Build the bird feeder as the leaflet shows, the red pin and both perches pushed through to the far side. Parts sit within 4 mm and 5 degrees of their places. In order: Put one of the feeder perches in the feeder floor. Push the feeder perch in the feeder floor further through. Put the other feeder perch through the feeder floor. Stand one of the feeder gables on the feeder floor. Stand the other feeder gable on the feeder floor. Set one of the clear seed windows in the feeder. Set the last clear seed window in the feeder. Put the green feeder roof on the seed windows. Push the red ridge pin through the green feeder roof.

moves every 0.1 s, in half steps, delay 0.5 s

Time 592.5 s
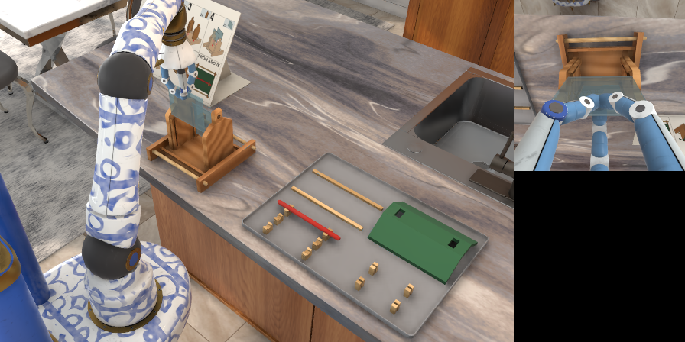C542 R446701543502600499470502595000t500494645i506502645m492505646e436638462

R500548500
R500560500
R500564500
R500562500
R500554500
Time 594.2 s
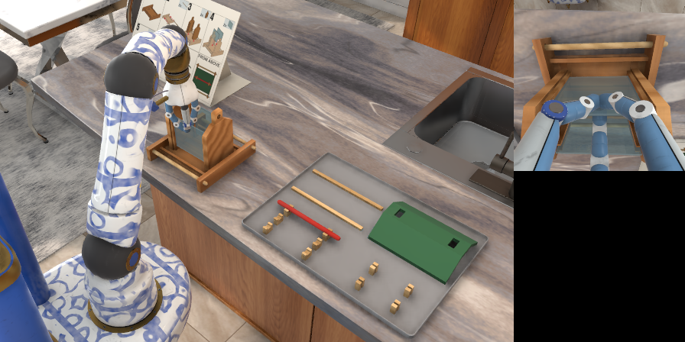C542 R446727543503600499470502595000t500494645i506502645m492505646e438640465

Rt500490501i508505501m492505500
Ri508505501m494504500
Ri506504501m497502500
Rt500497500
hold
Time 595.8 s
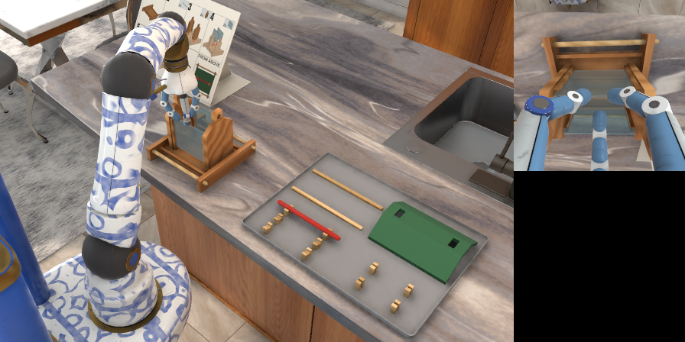C542 R446719543503600499470502595024t500480646i517510647m483510646e437639463

R576494472477492486500
R593498464472490483500
R602498460468490482500
R608498457467490480500
R606500458467490480500
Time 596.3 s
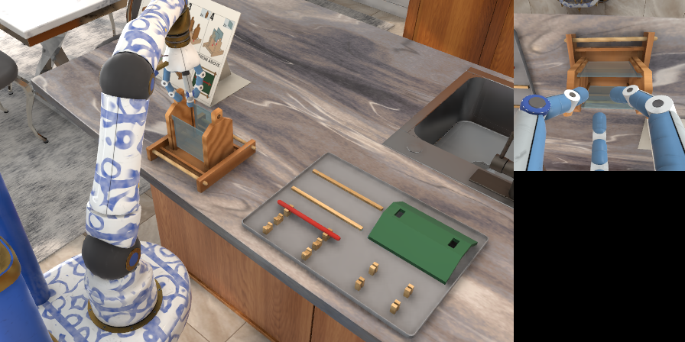C542 R451702541506600494469508595031t500476646i520511647m480512646e437638463

R606508458467490478500
R606518458467488480500
R602528460469488480500
R596534462472490481500
R593542464472490481500
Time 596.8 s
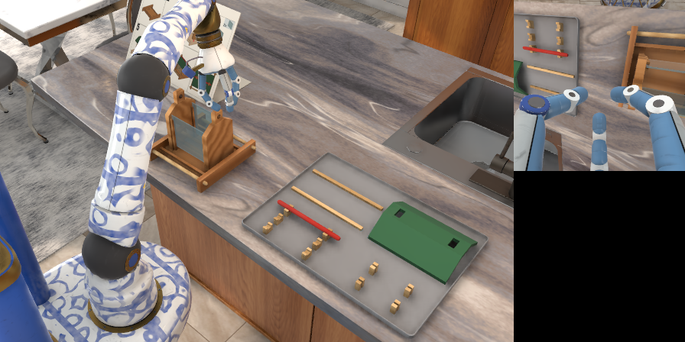C542 R474701532520594473463532587032t500476646i521512647m479512647e443643469

R591550465472490481500
R589554465474488483500
R589554465474488483500
R589554465474490483500
R589554467474490483500
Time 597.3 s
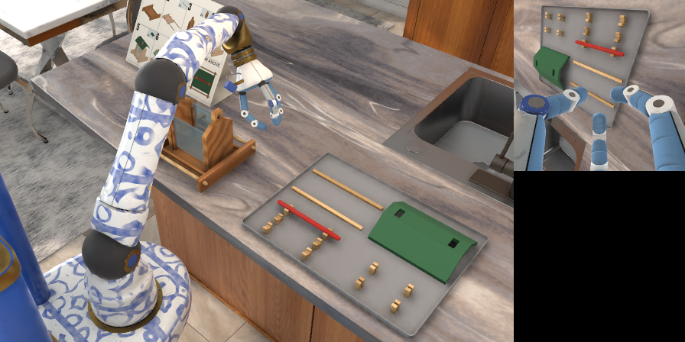C542 R504707520539578451464562569032t500476646i521512647m479512647e449649474

R589554465474488483500
R589554465474488483500
R589556465474488485500
R589556465474488485500
R585552466476490484500
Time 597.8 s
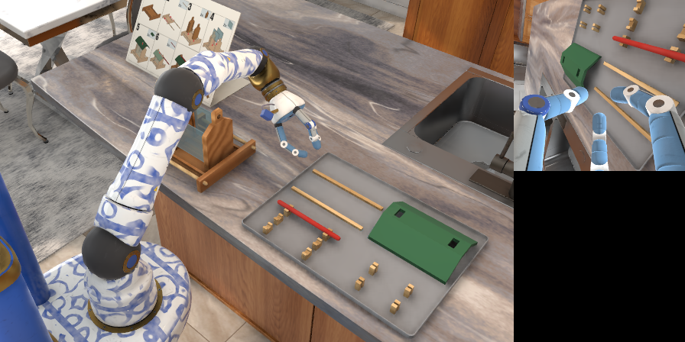C542 R526720512553559440469580551032t500476646i521512647m479512647e456657481

R578548472478490484500
R559540478483490489500
R540528484488492492500
R521512492
R508504498
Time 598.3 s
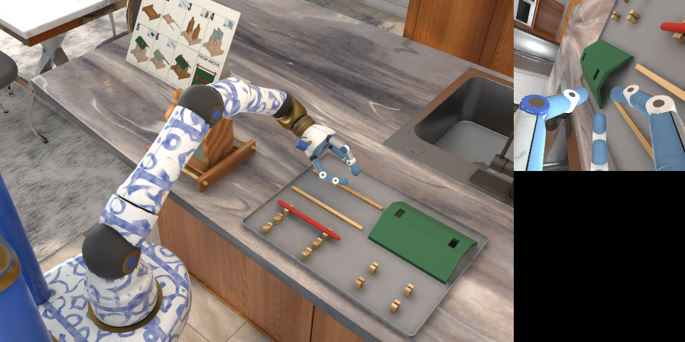C542 R550733503566536434477593528032t500476646i521512647m479512647e465671487

hold
hold
R506512491
R510524480
R516532468e518508490
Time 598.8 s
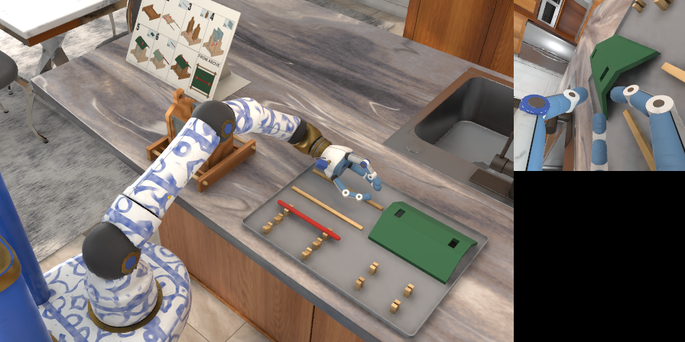C542 R564742497572521434485598515032t500476646i521512647m479512647e471683490

R519534463498498500500
R525528464
R526518470
R525510474
R520506479
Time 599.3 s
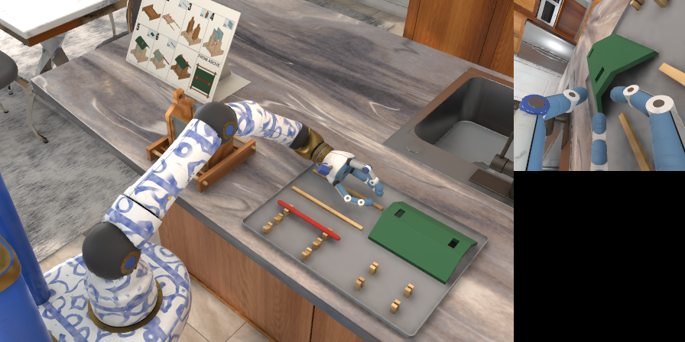C542 R566745495572521434485598515032t500476646i521512647m479512647e472684489

R512502487
hold
hold
R500500500t500503500i497499500m502499500
Rt500505500i495497500m504498500
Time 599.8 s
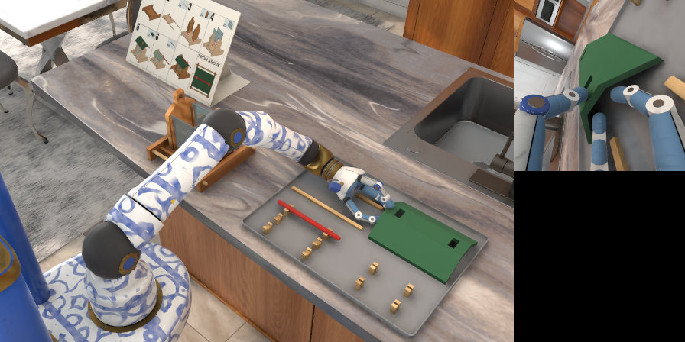C542 R572750487573521434485598514032t500476646i521512647m479512647e477687487

Rt500501500
Rt500499500i495497500m504498500
Ri495497500m504497500
Ri495497500m504497500
Ri495497500m504497500
Ri495497500m505498500
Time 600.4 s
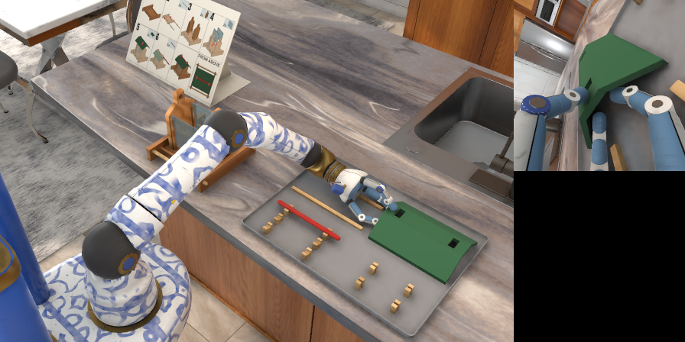C542 R573751486573521434485598514029t500477647i519511647m480511647e477687486

Ri495497500m505498500
Ri495497500m505498500
Ri495497500m505497500
Rm505497500
Rm505497499
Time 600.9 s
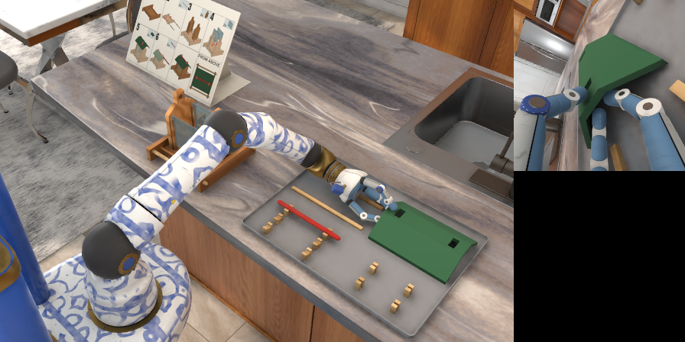C542 R573751486573521434484598514020t500476647i512507647m486508647e477687486

Rt500505498i494497496m505497496
Rt500514494i483491488m515492489
Rt500523489i473486477m525486479
Rt500527485i468484470m531484472
Rm530485473
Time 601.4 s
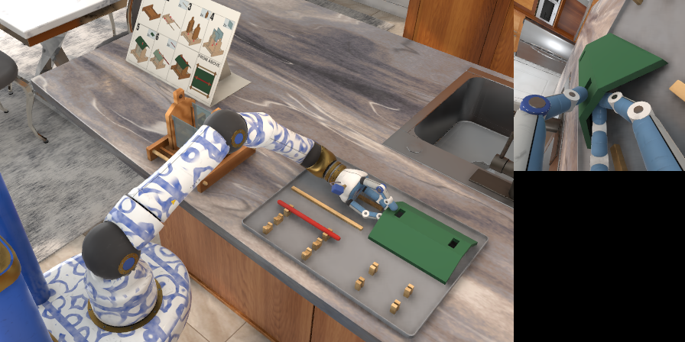C542 R573751486573521434485598514011t500476647i506503648m492505647e477687486

R500500500
R502488498
R505474495
R509460492
R508454490
R508450490
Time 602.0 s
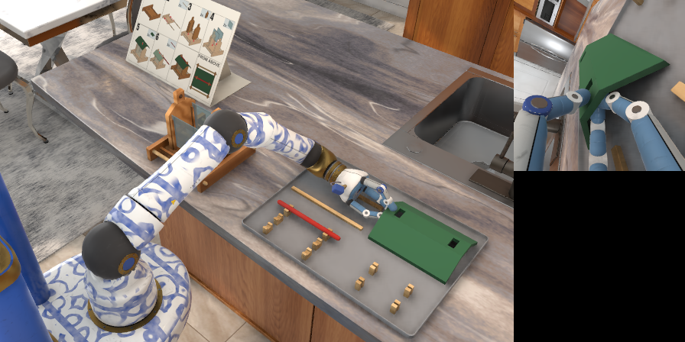C542 R574751485573520434485598514004t500480645i504500646m495501645e478687486

R505452493
R502458498
R500466500500502498500
R500480500
hold
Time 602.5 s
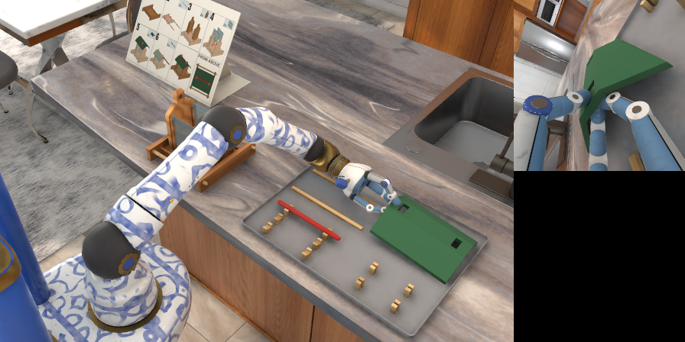C542 R575743484573521435484598514003t500481645i504500645m495501645e477682484

hold
hold
R493482504498500498500
R481462508497498496500
R469436510494500493500
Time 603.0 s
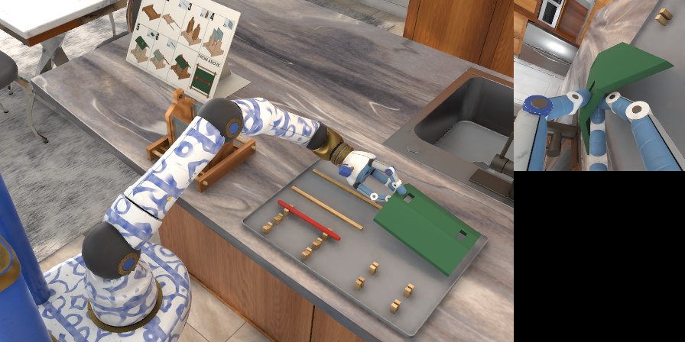C542 R576734483572521434485598514003t500480645i504500645m495501645e476677482

R462420514493500493500
R457410519493500493500e463452491
R453404520492500491500e463452487
R449406521492502491500
R444412524492502491500
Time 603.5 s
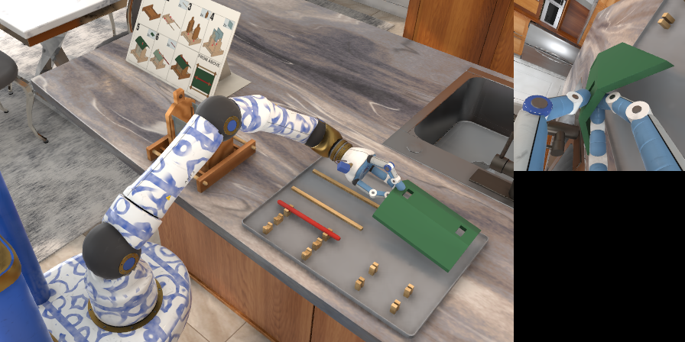C542 R575732484573520434485598513003t500480645i504500645m495501645e474674482

R432424528492500491500
R423434532494500491500
R414450538494502493500
R409466543495502495500
R403484545
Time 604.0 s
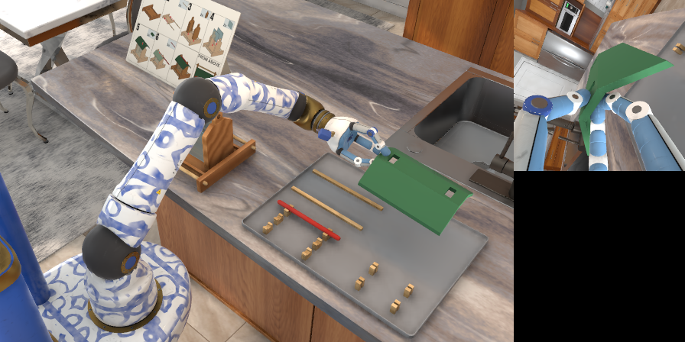C542 R564709488574512434491599508003t500480645i504500645m495501645e464661480

R401494545497502496500
R399500545497502496500
R401502547497502496500
R401502545497502496500
R401502547e443512528
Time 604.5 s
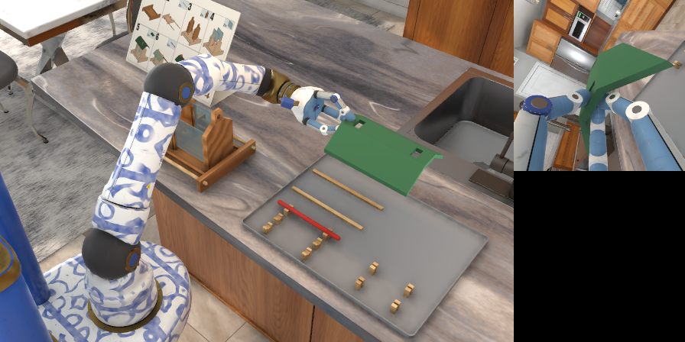C542 R542691498575504434497600502003t500480645i504500645m495501645e451653479

R401502547498502498500e425518534
R400502547497502496500e419522535
R405500542e421526531
R414500538e424528526
R433500530e439526521
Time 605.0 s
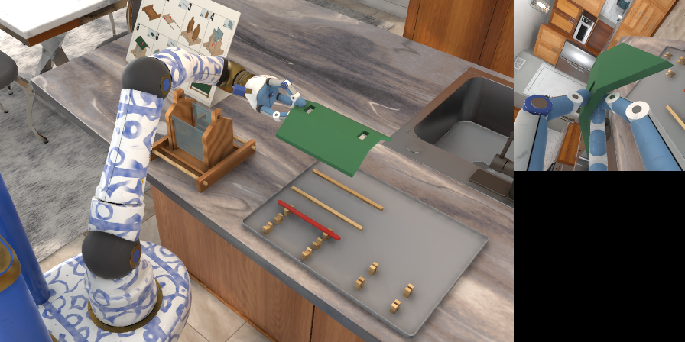C542 R516690509575500434500600500003t500480645i504500645m495501645e440652483

R455500521498500498500e458522515
R480500510e479514508
Re493506504
R500498500
hold
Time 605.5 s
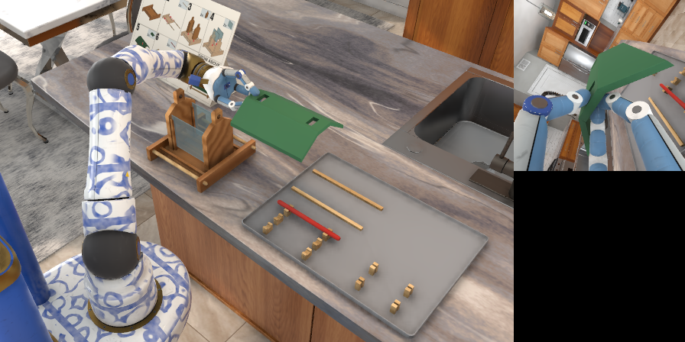C542 R490690520575498434501600499003t500480645i504500645m495501645e419657490

hold
B500503500
B500510500
B500518500
B500525500
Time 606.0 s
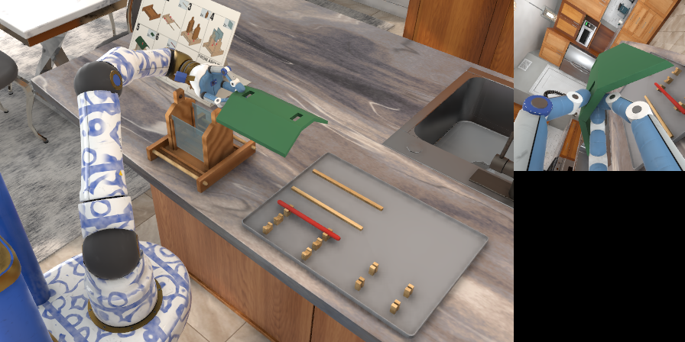C542 R484690523575498434502600498003t500480645i504500645m495501645e414660492

B499531500
B499537500
B499541500
B500545500
B500547500
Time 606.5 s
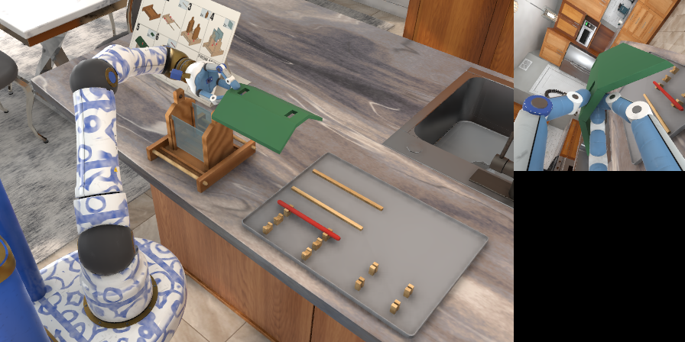C542 R480690526575498434502600498003t500480645i504500645m495501645e411660494

B499550500
B499549500
B499547500
B499545500
B500541500
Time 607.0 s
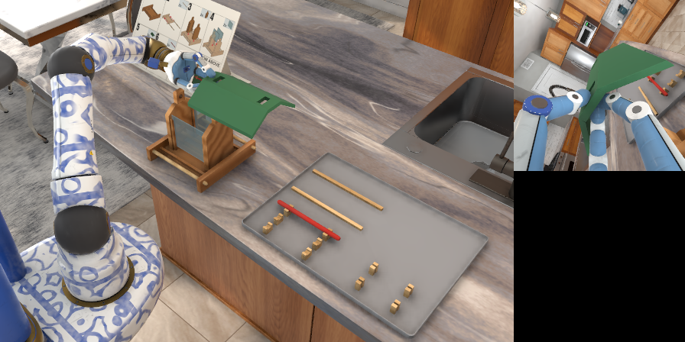C542 R464690540575498434502600498003t500480645i504500645m495501645e396660507

B500537500
B499531500
B499525500
B500518500
B500510500
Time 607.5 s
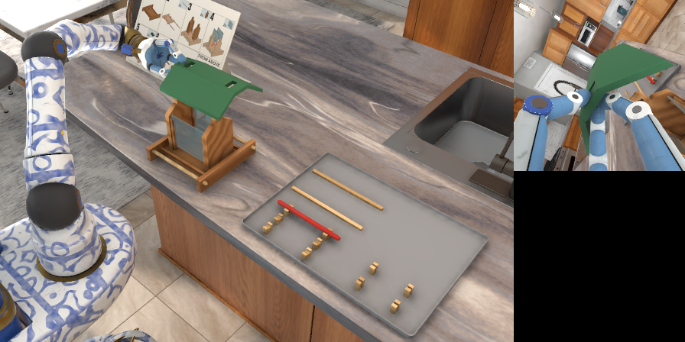C542 R445690557575497434502600498003t500480645i504500645m495501645e377660524

hold
hold
hold
hold
hold
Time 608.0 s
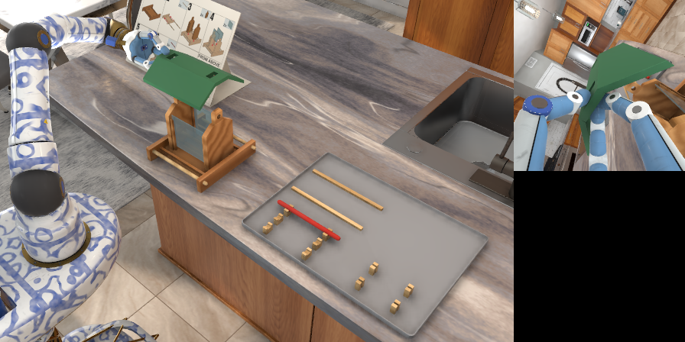C542 R435690566575497434502600498003t500480645i504500645m495501645e365660534

hold
R502520500e491510508
R504542499500500500500e485522515
R504562501502500500500e488530521
R504570501e496530521
R504570501e500530520
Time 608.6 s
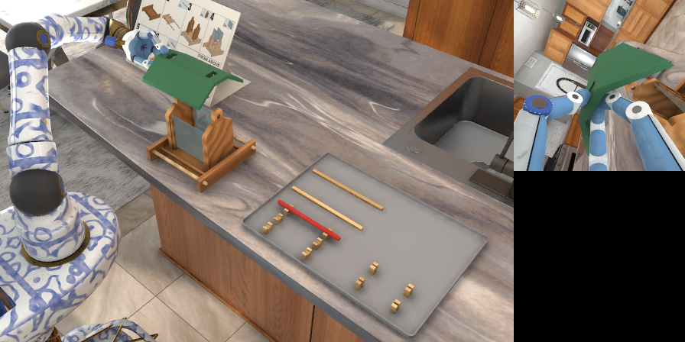C542 R435690566575497434502600498003t500480645i504500645m495501645e365660535

R502562500500500502500e500528518
R500546500
R500532500
R500526500
R500524500
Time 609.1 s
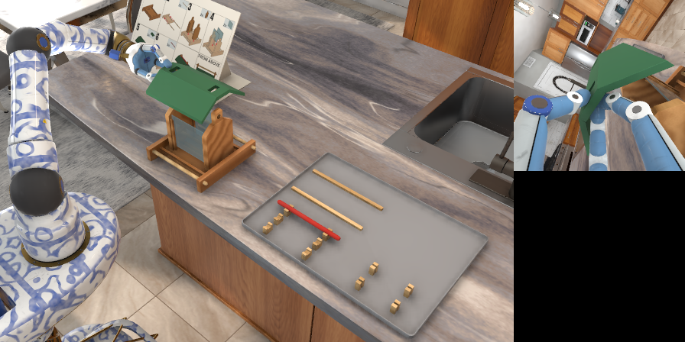C542 R436702566575498434502600499003t500480645i504500645m495501645e363666539

R500524500
R500520500
R500512500
hold
hold
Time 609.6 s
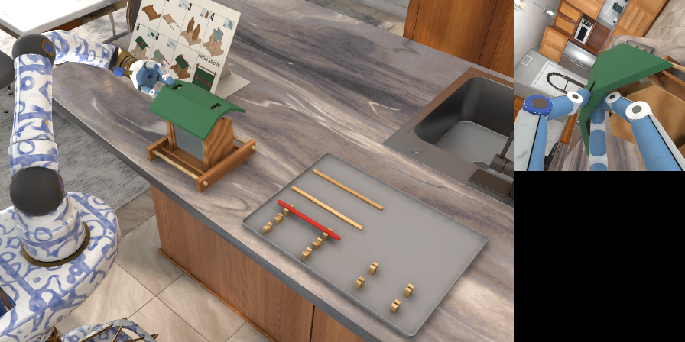C542 R436714566575499434501600499003t500480645i504500645m495501645e363671542

hold
R500506500
R500512500
R500516500
R500514500
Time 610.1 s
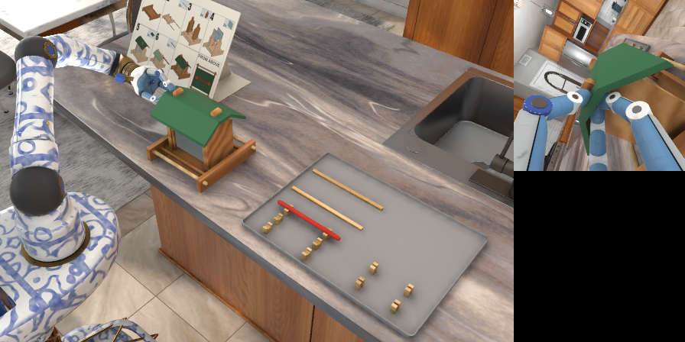C542 R436718566575499434501600499003t500480645i504500645m495501645e363674544

R500508500
hold
hold
hold
hold
Rt500513494i483491488m516492489
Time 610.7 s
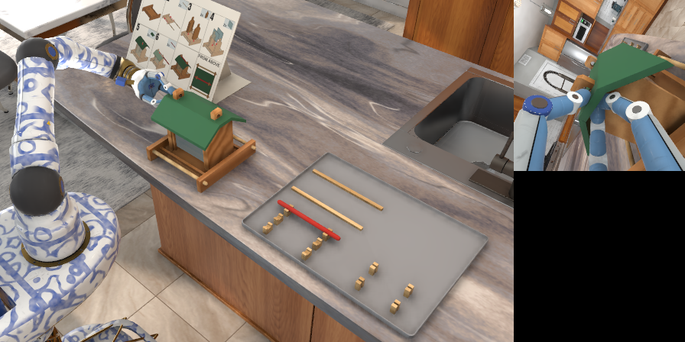C542 R436722566575499434501600499003t500480645i504500645m495501645e363675545

Rt500501500i499500500m501500500
Rt500499500i501500500m499500500
Rt500499500i501501500m499501500
R500500500t500499499i501501499m499500499
Rt500498499i502501499m499501499
Rt500493500i510506500m491506500
Rt500493501i516510500m489508501
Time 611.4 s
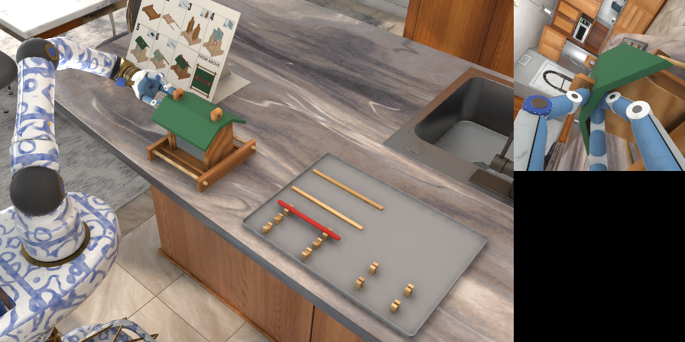C542 R436722566575499434501600500006t500479646i505501646m493501646e363676545

Rt500496501i517511500m489508501
Rt500500501i508506500m494505501
Rt500502501i501502501
Rt500504500i498499501
Rt500504500
Rt500504499
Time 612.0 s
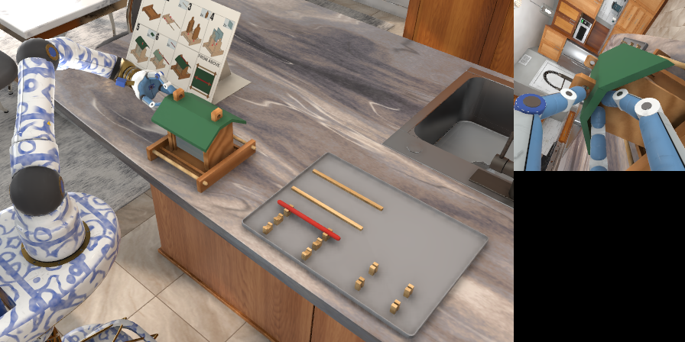C542 R436722566575499434501600499023t500472646i514506646m486506645e363676545

Rt500503500
R493500506
R481500516
R470500525502500502500
R463498530
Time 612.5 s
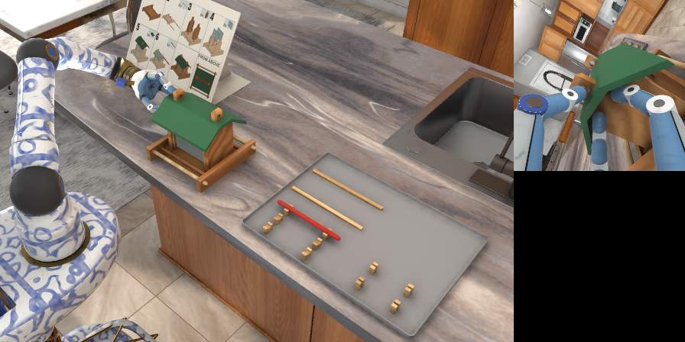C542 R436722566575499434501600499033t500474647i521512647m480511646e363676545

R465490530504500499500
R472480522507500496500
R482466512514498497500
R490450502520498498500
R493444497522500497500
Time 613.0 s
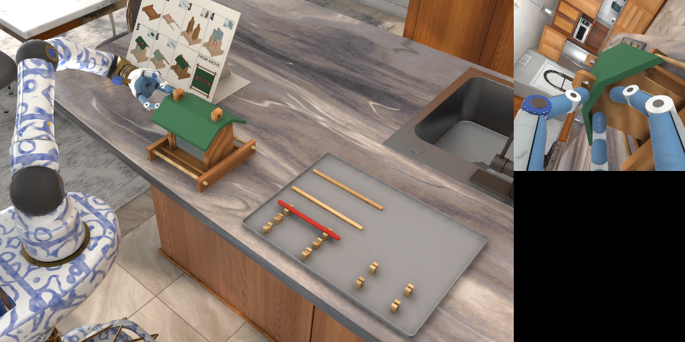C542 R433722569575499434501600500030t500477647i520511647m480511646e362677545

R497454496520500496500
R498472498512500498500
R498486498
R500496500
hold
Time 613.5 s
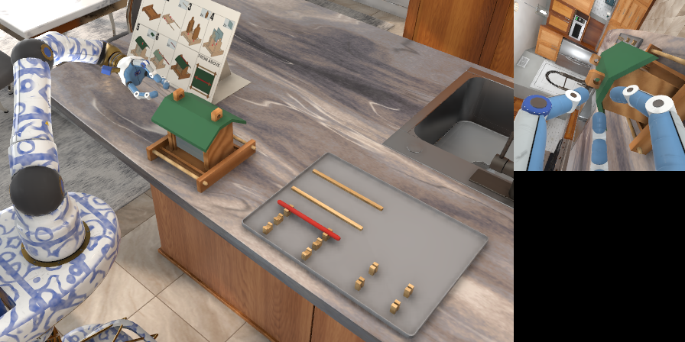C542 R426715574576505435502599510030t500477647i520511647m480511646e360674543

hold
Rt500497501i502502501m497502501
Rt500483505i514509505m485509505
Rt500462505i533519505m467519505
Rt500452500i542524500m459524501
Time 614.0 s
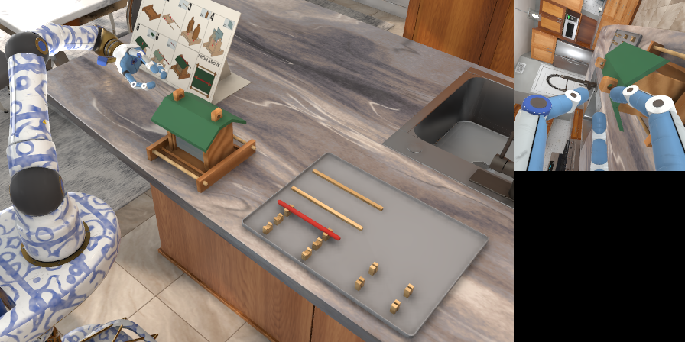C542 R425708573576510436503598519030t500477647i520511647m480511646e360669540

Rt500459495i538521495m462522495
Rt500476494i523513494
Rt500488497
Rm496502499
Rt500498500
R500498498502500500500t500505500i498499500m503498500
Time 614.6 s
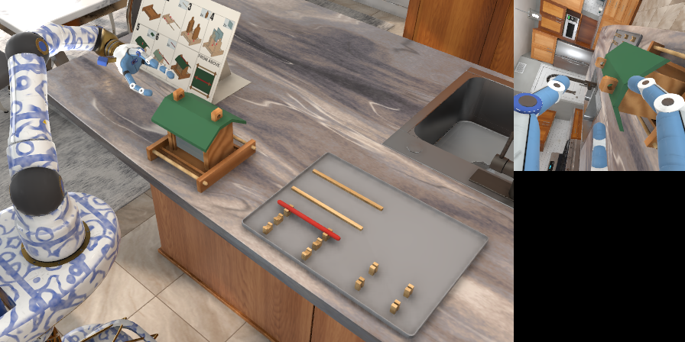C542 R425709573576510436503598519096t500443652i548528652m452528652e360669540

R503488493514502499500t500514500i493496500m508495500
R508476488527506501500i490494500m510494500
R513464483541508502500t500510500i490495500m510495500
R516456478551508502500t500506500i491495500m510495500
R517452474556510503500t500505500i490495500m509495500
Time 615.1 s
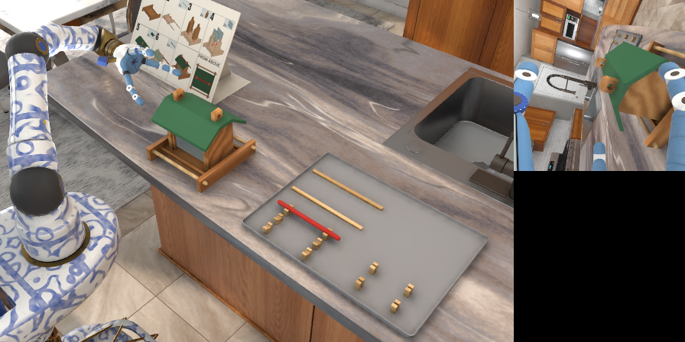C542 R425709573576510436503598519142t500417647i571540647m429541647e360669540

R521452471556512503500t500505500i491494500m509494500
R530460465554514503500t500505500i491494500m509494500
R541470453552516504500t500507500i490494500m510494500
R557482439552520504500t500508500i490495500m510495500
R574494425550522504500t500508499i490495498m510494498
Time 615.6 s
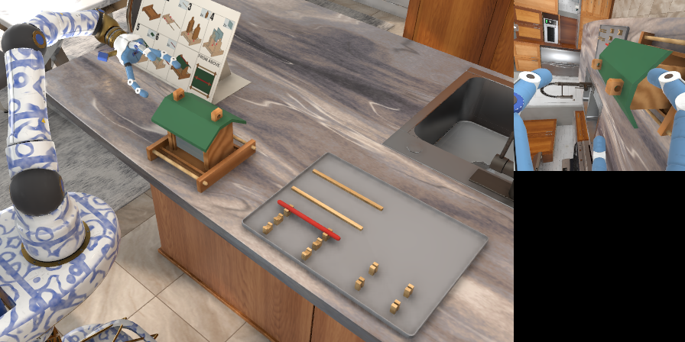C542 R428702570572529437504589546118t500433647i558534647m442534647e362659534

R585504417548524504500t500508500i490494494m510494494
R592508410548526506500t500508500i490494490m510494490
R593510407550528506500t500508500i489493488m511494488
R593510407550528506500t500511494i490494491m510495491
R593512407548528504500t500512490i490495495m509495495
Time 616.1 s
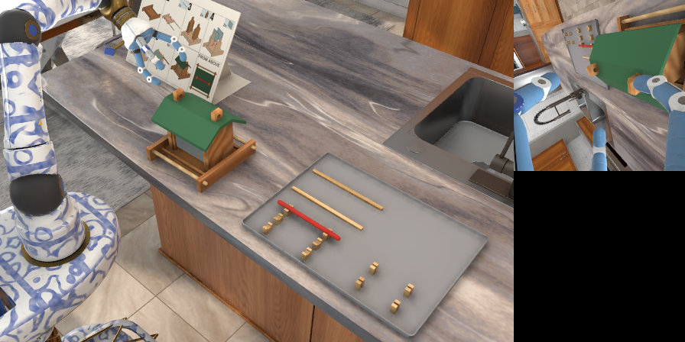C542 R435694562564557448510561579093t500441647i546526647m455526647e369643516

R593514407548526504500t500511488i491495498m509495498
R590528410546524505500t500512491i495497500m505497500
R585542415542522504500t500509495i497498500m504498500
R575558427533518501500t500507498
R563572438525514501500t500505500m501499500e529510521
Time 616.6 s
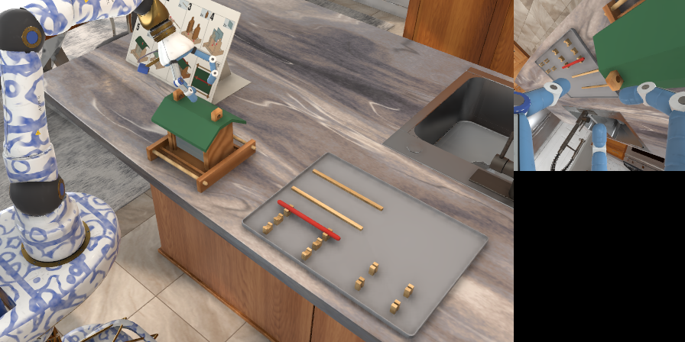C542 R458696540550579465529522593059t500454647i529516636m471517636e380633495

R554582446518512500500t500505500
R551590453516510499500t500499500i499499500m501499500
R548592455514508499500t500499498i496498498m504498498
R546594456512506500500t500502500i499500500m500500499
R546590458512506500500t500503499i498499499m501499499
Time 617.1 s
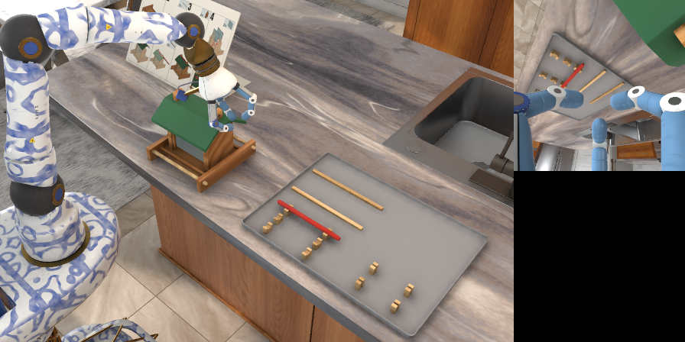C542 R482704519540591489551487585033t500472633i520511633m481512633e387632488

R543586460512506500500t500505499i497498498m503498498
R533568471510504500500t500501500i502501501m499501501
R521546481506502501500i502501501
R511524492
R504512497502500500500t500500501
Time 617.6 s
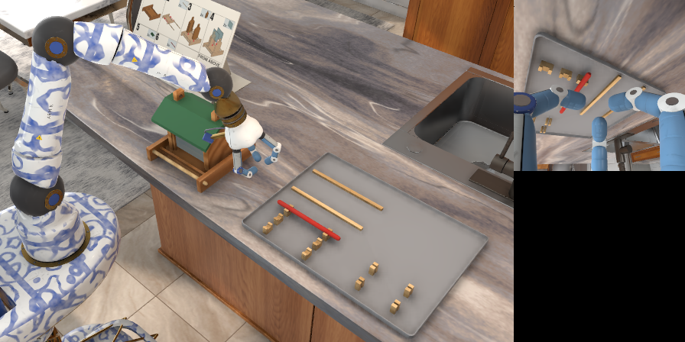C542 R498729504539592501561474575026t500475632i517510632m483510632e400637495

R500504500
hold
R500500500
hold
hold
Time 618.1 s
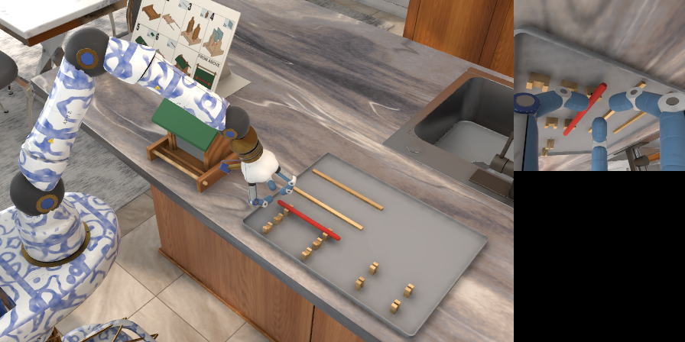C542 R506744497538592506564469570026t500478632i518510632m483510632e413643494

R509510504498500500500
R518520507
R520528508498500500500
R517528505
R515528503
R513524501
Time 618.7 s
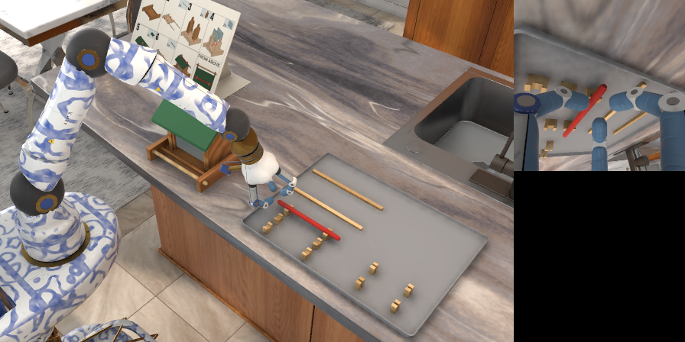C542 R506745497539592507564468570026t500479633i518510632m482511632e413643493

R506514501
hold
hold
R500500500t500503500i498499500m502499500
Rt500506500i496498500m504497500
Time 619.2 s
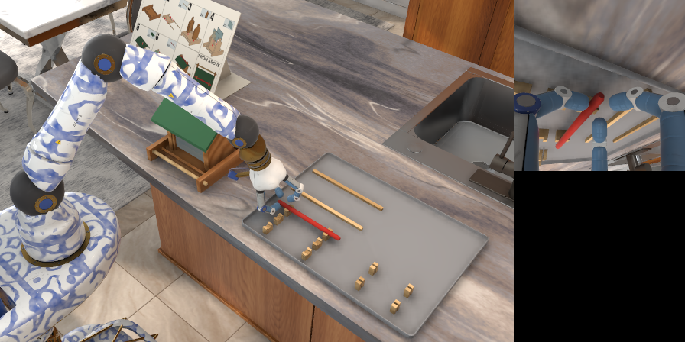C542 R511753499538592505564469570026t500479633i518510632m482511632e419647496

hold
Rt500504500i496498500m504497500
Rt500499499i496498500m504498500
Ri496498500m504498500
Ri498499500m499500500
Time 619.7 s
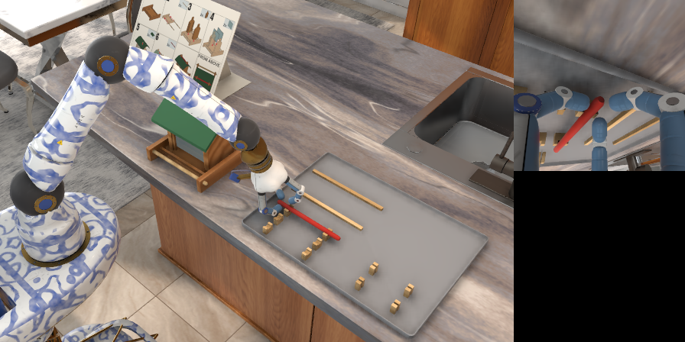C542 R512754499538592505564469570024t500480633i517510632m483510632e421648496

Rt500504499i498498498m502499498
Rt500507497i496497496m505497495
Rt500505498i497498497m505497497
Rt500504498i496497497
Rt500504498m503496498
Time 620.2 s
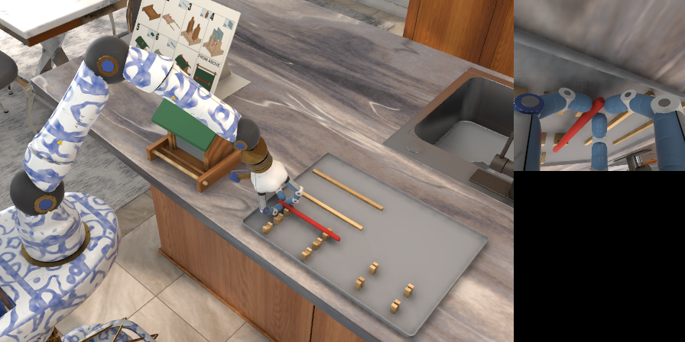C542 R512754499538592505564469570015t500482632i512507633m488507633e421648496

Rt500505498i496496498m503495498
R500492500t500506497
R500482500
R500470500
R500458500
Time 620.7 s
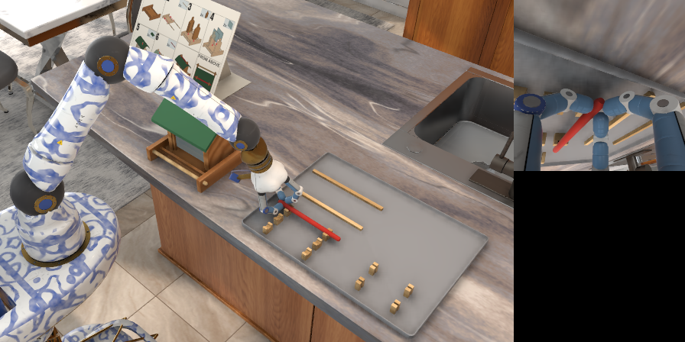C542 R512754499538592505564469570011t500484632i510507631m491507631e421648496

R500454500
R500458500
R500476500
R500490500t500506496i499496498m501495497
hold
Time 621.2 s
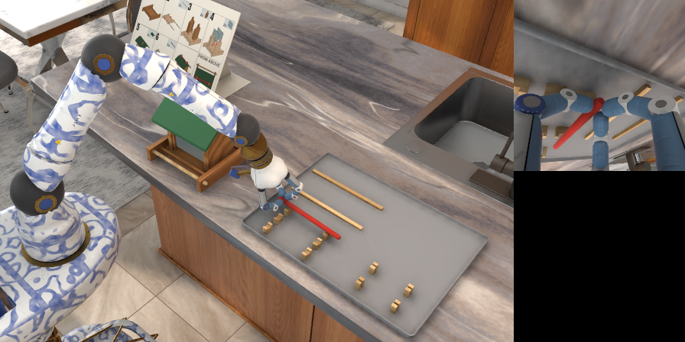C542 R512750499538592505564469570010t500484633i509507631m491507631e419647496

R500500500
hold
hold
hold
R498500500t500507495i500496499m501494498
